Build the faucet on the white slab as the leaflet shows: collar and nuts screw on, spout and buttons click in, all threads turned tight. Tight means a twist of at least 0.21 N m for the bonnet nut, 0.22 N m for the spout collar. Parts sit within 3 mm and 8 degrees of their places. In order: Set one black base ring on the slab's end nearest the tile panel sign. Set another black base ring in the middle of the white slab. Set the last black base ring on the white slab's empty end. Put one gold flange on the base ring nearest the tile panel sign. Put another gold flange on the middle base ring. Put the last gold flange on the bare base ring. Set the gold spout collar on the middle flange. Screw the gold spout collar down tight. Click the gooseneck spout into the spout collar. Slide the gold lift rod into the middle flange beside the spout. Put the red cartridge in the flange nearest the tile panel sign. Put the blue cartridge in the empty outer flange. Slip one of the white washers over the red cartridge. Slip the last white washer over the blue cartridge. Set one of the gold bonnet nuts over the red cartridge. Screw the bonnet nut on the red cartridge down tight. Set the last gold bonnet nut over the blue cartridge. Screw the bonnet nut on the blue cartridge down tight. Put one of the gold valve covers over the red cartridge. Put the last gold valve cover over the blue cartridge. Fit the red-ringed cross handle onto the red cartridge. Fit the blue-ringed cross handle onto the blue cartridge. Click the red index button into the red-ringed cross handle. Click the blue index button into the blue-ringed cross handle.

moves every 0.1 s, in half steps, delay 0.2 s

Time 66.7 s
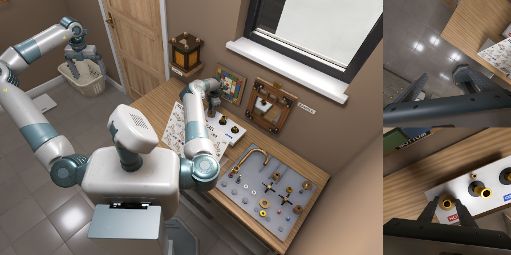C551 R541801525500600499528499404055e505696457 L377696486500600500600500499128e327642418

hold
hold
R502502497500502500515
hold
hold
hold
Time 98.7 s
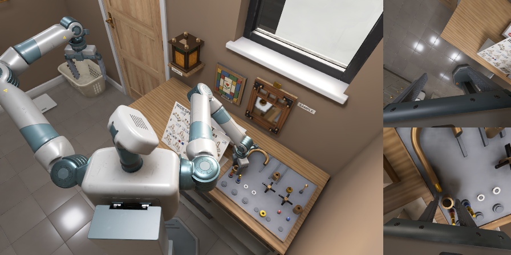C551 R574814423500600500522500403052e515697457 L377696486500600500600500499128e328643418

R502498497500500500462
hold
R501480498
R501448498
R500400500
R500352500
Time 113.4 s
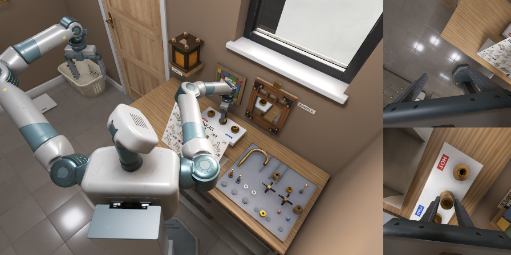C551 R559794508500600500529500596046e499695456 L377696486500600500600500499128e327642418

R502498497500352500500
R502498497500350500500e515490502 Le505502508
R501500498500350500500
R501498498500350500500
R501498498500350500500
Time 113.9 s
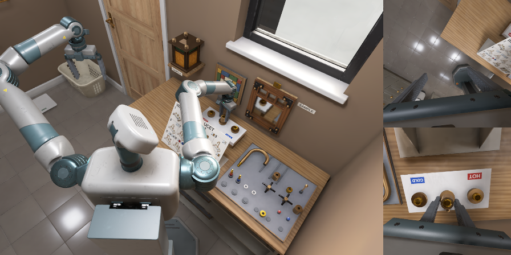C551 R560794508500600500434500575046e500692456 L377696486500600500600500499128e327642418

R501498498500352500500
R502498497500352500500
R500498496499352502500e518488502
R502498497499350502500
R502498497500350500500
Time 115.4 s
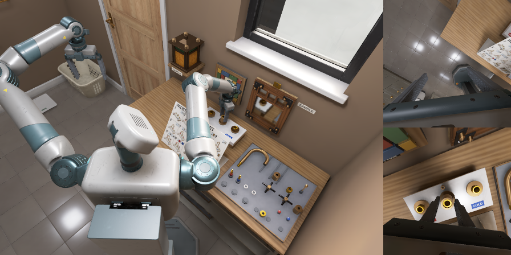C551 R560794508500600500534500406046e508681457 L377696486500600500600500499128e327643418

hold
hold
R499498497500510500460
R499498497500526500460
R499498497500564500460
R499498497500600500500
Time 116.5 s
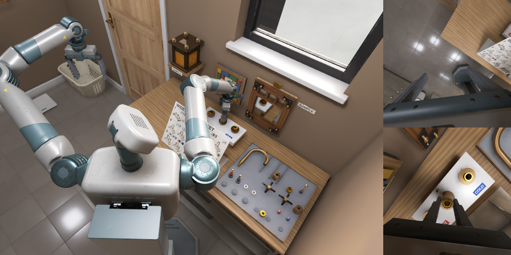C551 R560794508500600500473500404038e506684457 L377696486500600500600500499128e327643418

R501498498500648500500
R501498498500650500500
R501498498500650500500
R501496498500650500500
R503496499500650500500e498516499
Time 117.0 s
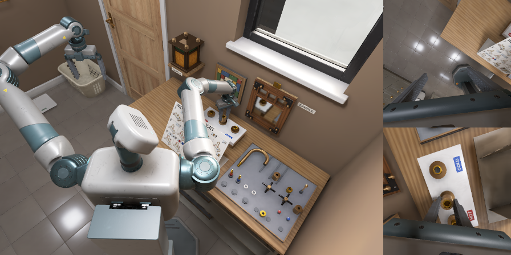C551 R559794508500600500404500472038e503688457 L377696486500600500600500499128e327643418

R503496499500648500500
R503496499500648500500
R503496499500648500500
R503496499500650500500
R503496499500650500500
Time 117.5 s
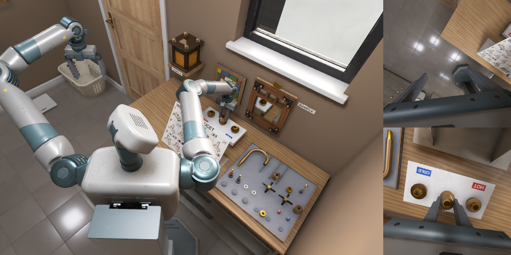C551 R559794508500600500432500573038e501692456 L377696486500600500600500499128e327642418

R503496499500650500500
R504496498500650500500
R504496498500650500500
R504496498500650500500e506510501
R504496498500648500500
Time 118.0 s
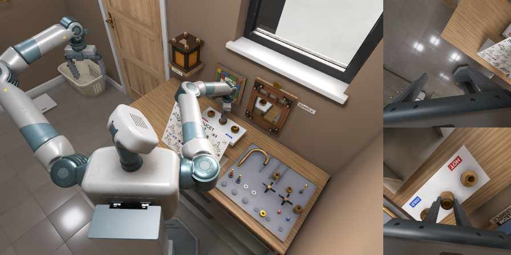C551 R559794508500600500517500599038e499694456 L377696486500600500600500499128e327642418

R504496498500648500500
R504496498500648500500
R502496497500650500500
R502496497500650500500
R502496497500650500500
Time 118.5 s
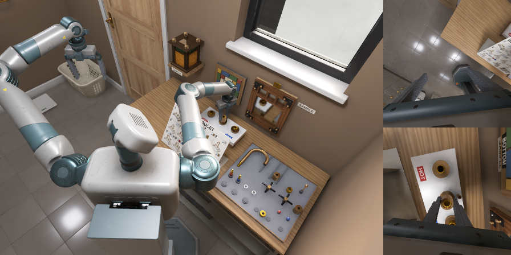C551 R559794508500600500596500529038e498696456 L377696486500600500600500499128e327642418

R502496497500642500500
R502496497500604500500
R502496497500560500500
hold
hold
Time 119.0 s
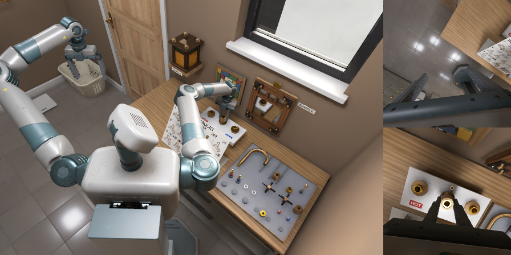C551 R559794508500600500584500446038e498698456 L377696486500600500600500499128e327642418

hold
hold
R502494497500490500510
R502494497500476500508
R499496497500438500500
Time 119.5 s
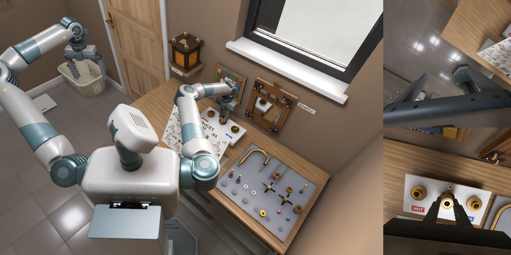C551 R559794508500600500578500437038e498698456 L377696486500600500600500499128e327642418

R499500497500400500500e510498504
R499500497500370500500
R501500498500358500500
R501498498500354500500
R502498497500352500500
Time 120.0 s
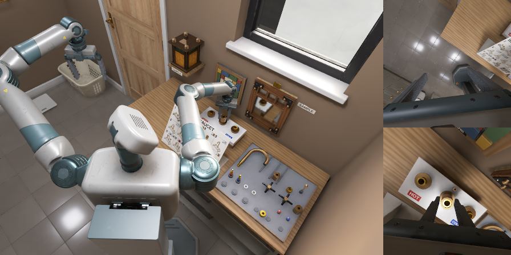C551 R559794508500600500599500486046e498697456 L377696486500600500600500499128e328643418

R502498497500350500500e513492501
R502498497500350500500
R501498498500350500500
R502502497500352500500
R501500498500352500500
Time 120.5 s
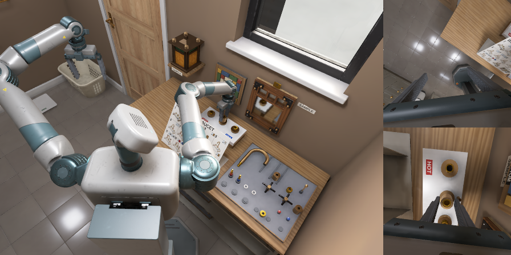C551 R559794508500600500564500577046e499695456 L377696486500600500600500499128e327642418

R501498498500352500500e514494504
R502498497500350500500
R502498497500350500500
R502496497500350500500
R501496498500352500500
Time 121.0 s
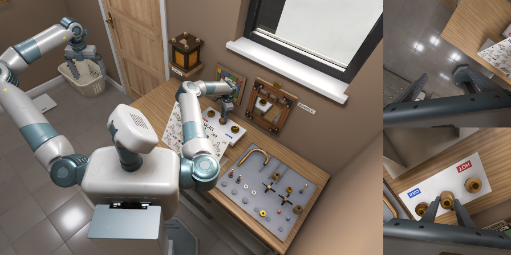C551 R559794508500600500469500595046e500693456 L377696486500600500600500499128e327642418

R501498498500352500500e515488502 Le505502508
R499500497500352500500
R501498498500350500500
R502498497500350500500
R502498497500350500500
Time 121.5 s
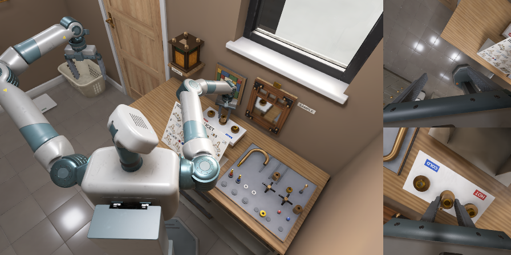C551 R559794508500600500403500525046e501690457 L377696486500600500600500499128e327642418

R502498497499352502500
R502498497499352502500
R501498498499352502500
R501498498500350500500e522482502
R499498497502350501500
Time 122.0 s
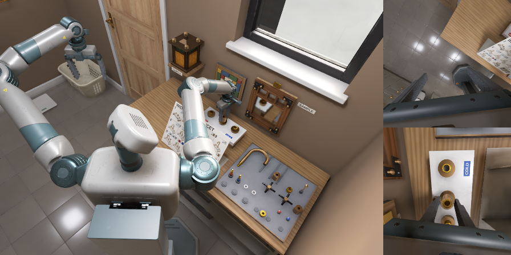C551 R560794508500600500428500431046e503687457 L377696486500600500600500499128e327643418

R500498496500350500500
R502498497500358500500
R501498498500396500500
hold
R501498498
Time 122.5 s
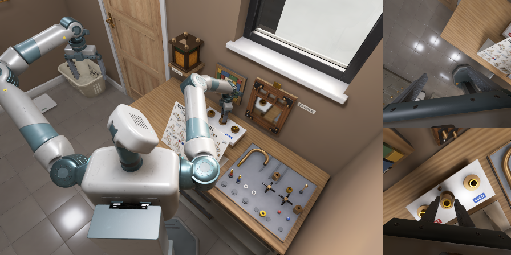C551 R559794508500600500519500402046e507682457 L377696486500600500600500499128e327642418

hold
R502498497500498500500
hold
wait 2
R501498498500510500460
R501498498500526500460
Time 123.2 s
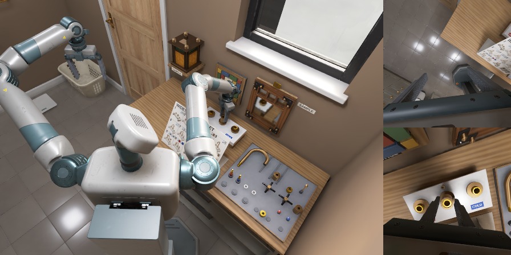C551 R560794508500600500536500407046e508681457 L377696486500600500600500499128e327642418

R501500498500562500460
R501500498500600500500
R501500498500628500500
R501500498500642500500
R501500498500648500500
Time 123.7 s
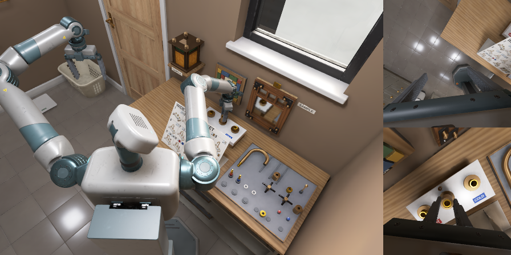C551 R560794508500600500492500400038e506683457 L377696486500600500600500499128e327642418

R501498498500650500500
R501498498500650500500
R501498498500648500500
R501498498500648500500
R501498498500650500500
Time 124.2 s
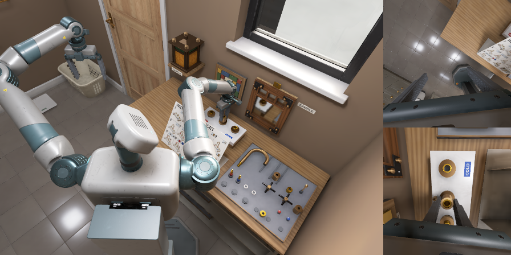C551 R559794508500600500417500445038e504687457 L377696486500600500600500499128e327642418

R501498498500650500500
R503498499500650500500e497520501
R503498499500648500500
R503498499500648500500
R503498499500650500500
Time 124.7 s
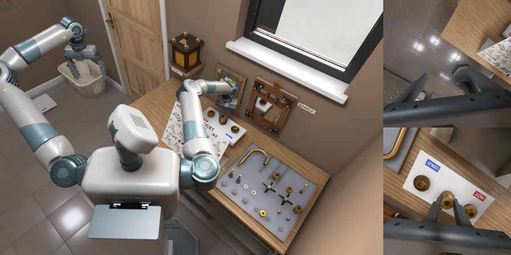C551 R559794508500600500413500550038e501691457 L377696486500600500600500499128e327643418

R503498499500650500500
R503498499500650500500
R503498499500648500500e503510499
R503498499500648500500
R504498498500650500500
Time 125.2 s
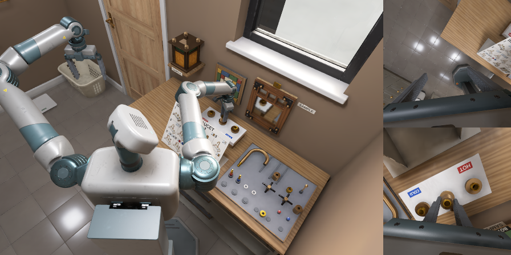C551 R559794508500600500487500599038e500694456 L377696486500600500600500499128e327643418

R504498498500650500500
R504498498500650500500
R504498498500650500500
R504498498500650500500
R502496497500648500500
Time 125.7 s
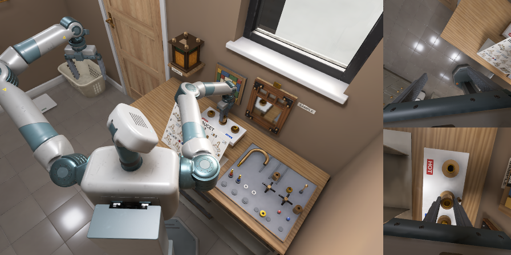C551 R559794508500600500583500556038e499696456 L377696486500600500600500499128e327642418

R502496497500648500500
R502496497500648500500
R502496497500642500500
R502496497500606500500
hold
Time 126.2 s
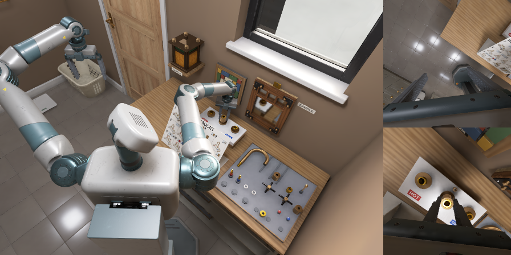C551 R559794508500600500595500469038e498697456 L377696486500600500600500499128e327642418

hold
hold
hold
hold
R502496497500490500510
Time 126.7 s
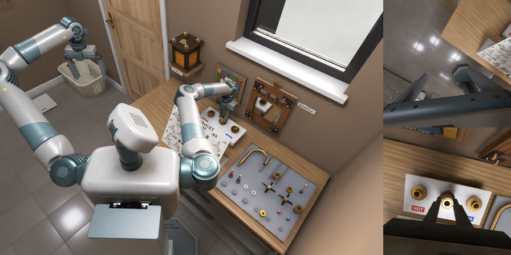C551 R559794508500600500578500437038e498698456 L377696486500600500600500499128e327642418

R502496497500476500508
R501498498500438500500e512494503
R501500498500402500500
R501500498500374500500
R499500497500362500500
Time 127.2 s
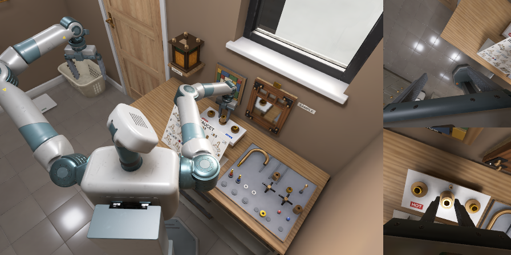C551 R560794508500600500588500452046e498698456 L377696486500600500600500499128e327642418

R500498496500358500500
R500498496500356500500
R502498497500354500500
R501500498500354500500
R501498498500354500500e512492503
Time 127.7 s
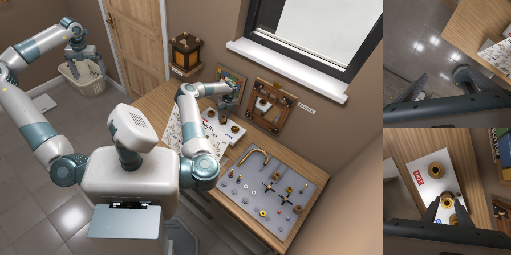C551 R559794508500600500591500542046e498696456 L377696486500600500600500499128e327642418

R501498498500356500500
R502498497500356500500
R502498497500356500500
R502498497500354500500
R501498498500354500500
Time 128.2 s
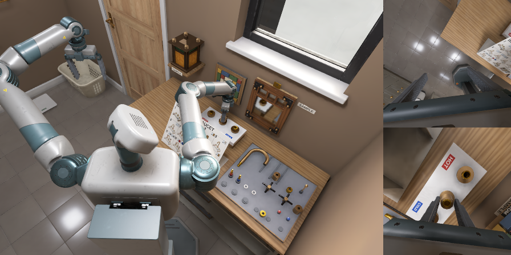C551 R559794508500600500515500599046e499694456 L377696486500600500600500499128e327643418

R501498498500354500500
R501498498500354500500e512490503
R501498498500356500500
R502498497500356500500
R502500497500356500500
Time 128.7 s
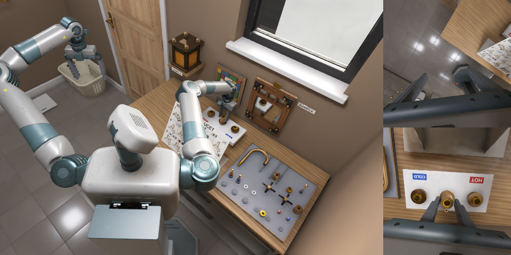C551 R559794508500600500419500559046e501692456 L377696486500600500600500499128e327643418

R502498497502362501500
R501498498500398500500
R501498498500440500500
hold
hold
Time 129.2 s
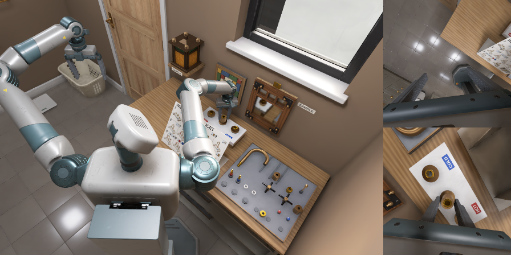C551 R560794508501600500401501485046e502689457 L377696486500600500600500499128e327643418

hold
hold
R502498497499510502460
R502498497500526500460
R502498497500562500460
R502498497500598500490
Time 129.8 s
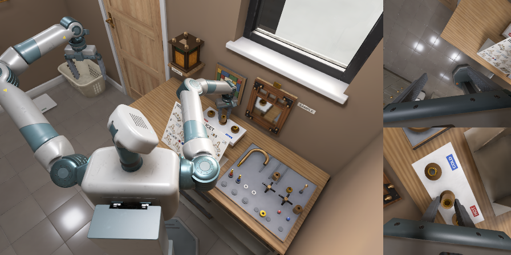C551 R559794508500600500402500481038e502690457 L377696486500600500600500499128e327643418

R502498497500624500490e499514497
R502498497500636500490
R502498497500640500500
R502498497500642500500
R501498498500642500500
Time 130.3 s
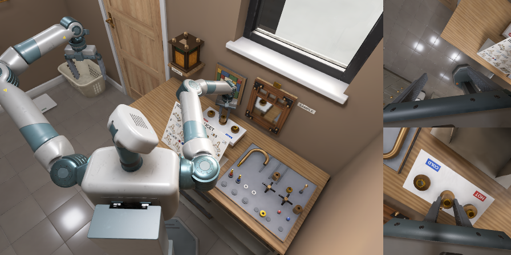C551 R559794508500600500408500540038e501691457 L377696486500600500600500499128e327643418

R501498498500644500500
R501498498500644500500
R501498498501644498500
R501498498501642498500e502510501
R501498498500642500500
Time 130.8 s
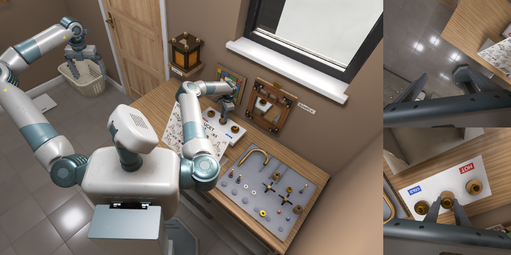C551 R559794508500600500481500598038e500694456 L377696486500600500600500499128e327643418

R501498498500642500500
R501498498500642500500
R501496498500642500500
R501496498500644500500
R501496498500644500500
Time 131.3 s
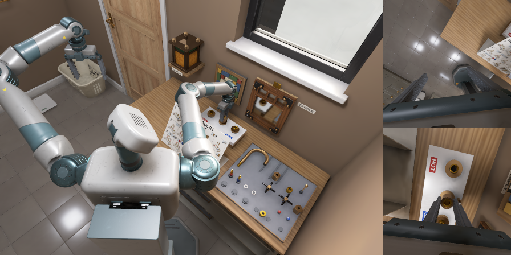C551 R559794508500600500570500572037e499695456 L377696486500600500600500499128e327642418

R501496498500636500500
R503496499500600500500
hold
hold
hold
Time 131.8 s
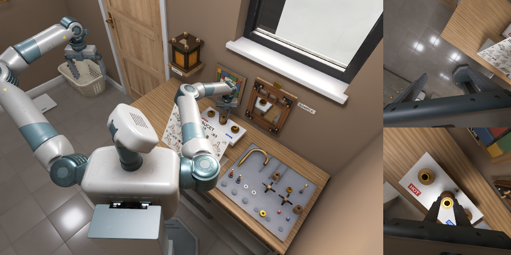C551 R559794508500600500599500488037e498697456 L377696486500600500600500499128e327642418

hold
hold
R503496499501526498500
R503496499501546498500
R503496499501546498500
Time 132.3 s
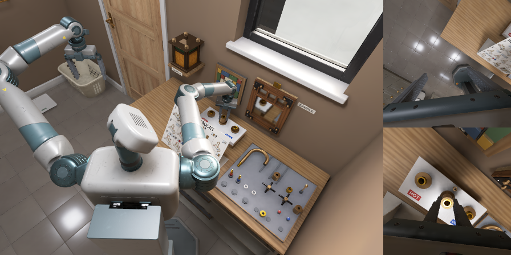C551 R559794508500600500597500478037e498698456 L377696486500600500600500499128e327642418

hold
hold
R503496499501504498500
hold
hold
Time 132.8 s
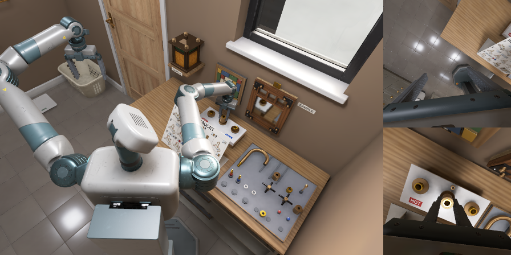C551 R559794508500600500590500457037e498698456 L377696486500600500600500499128e327642418

hold
R503496499501524498500
R503496499501544498500
R503496499501546498500
hold
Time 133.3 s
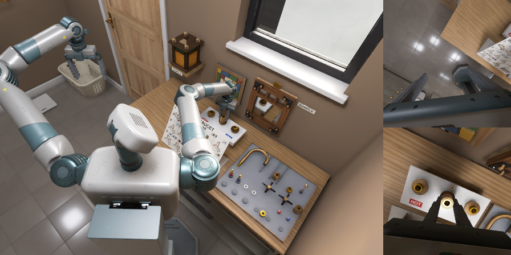C551 R559794508500600500585500448037e498698456 L377696486500600500600500499128e327642418

hold
hold
hold
hold
R503496499501490498510
R503496499500474500509
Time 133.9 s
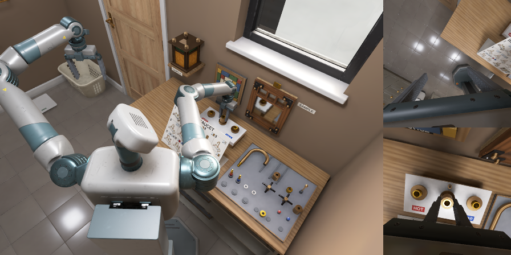C551 R559794508500600500578500437037e498699456 L377696486500600500600500499128e327642418

R501496498500436500500
R500498496500398500500e508494503
R502498497500370500500
R502498497500358500500
R502500497500354500500
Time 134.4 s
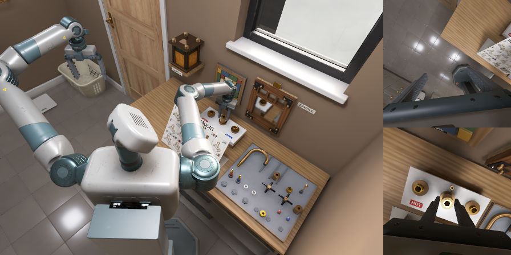C551 R559794508500600500591500459046e498698456 L377696486500600500600500499128e327642418

R502500497500352500500
R502500497500350500500
R501498498500350500500e512492503
R501498498502350501500
R501498498502358501500
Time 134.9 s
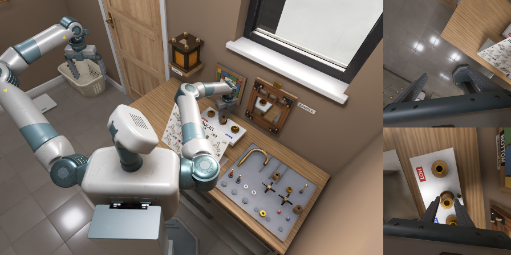C551 R560794508500600500579500562046e499696456 L377696486500600500600500499128e327643418

R502498497500396500500
R502498497500440500500
hold
hold
hold
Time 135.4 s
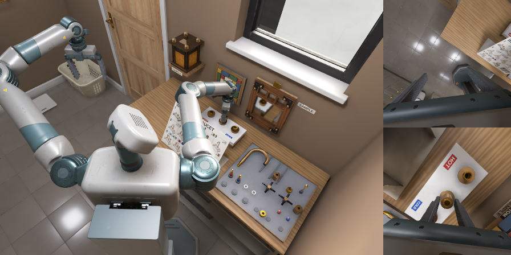C551 R559794508500600500517500599046e500694456 L377696486500600500600500499128e327643418

hold
R501498498500510500460
R501500498500526500460
R501500498500562500462
R501500498500598500500
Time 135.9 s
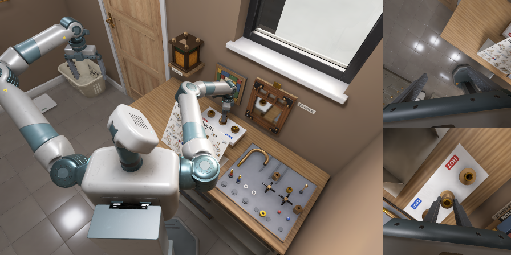C551 R560794508500600500516500599037e500694456 L377696486500600500600500499128e327643418

R501500498500626500500
R501500498500638500500
R501500498500642500500
R501498498500644500500
R501498498500646500500e504506500
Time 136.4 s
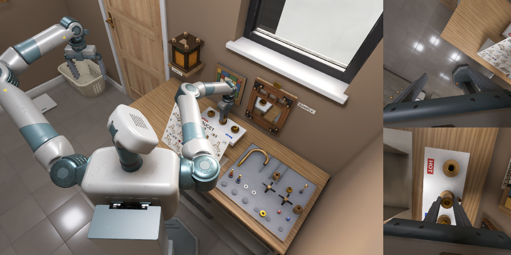C551 R559794508500600500576500565037e499696456 L377696486500600500600500499128e327643418

R501498498500638500500
R503498499500602500500
hold
hold
R503498499
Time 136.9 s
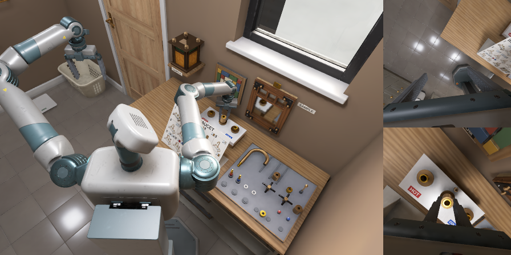C551 R559794508500600500598500481037e498697456 L377696486500600500600500499128e327642418

hold
hold
R503498499500524500500
R503498499500546500500
R503498499500546500500
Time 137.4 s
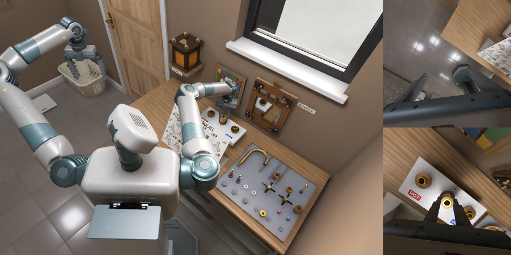C551 R559794508500600500597500477037e498697456 L377696486500600500600500499128e327642418

hold
hold
hold
hold
hold
